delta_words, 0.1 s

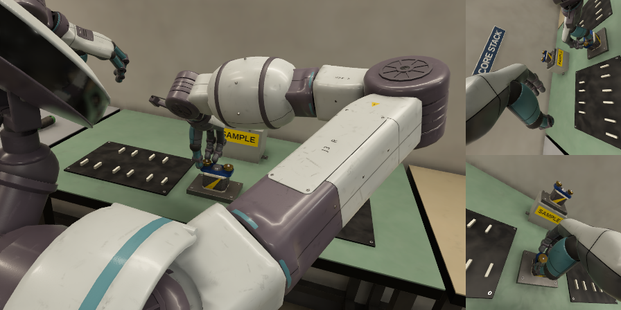R -32 456 887, 3 100 4, 51 -4 86, 31, tips 25 32 153, 33 82 154, 9 84 154. L -332 268 954, -9 82 56, -92 15 -36, 68, tips 22 -14 154, 30 -102 155, 6 -102 155. Base. Camera 1412, 4 44 90, 100 -9 0

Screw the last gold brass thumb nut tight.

R right 0 tipaway 0 open 1t497500500i501501500m500500500 L right 0 open 1t500500500i500500500m500499500 B500500500
